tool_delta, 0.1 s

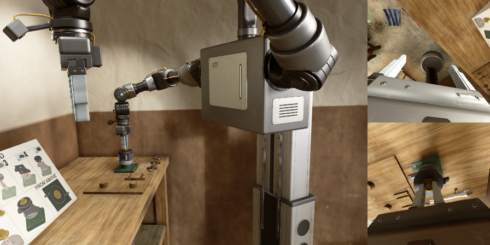R -335 356 1419, 0 100 0, 16 0 99, 18. L -190 50 477, 0 100 0, -42 0 91, 110. Base. Camera 489, -1 16 99, 100 4 0

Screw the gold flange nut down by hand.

R499499500499500562497 L500500500500500500500
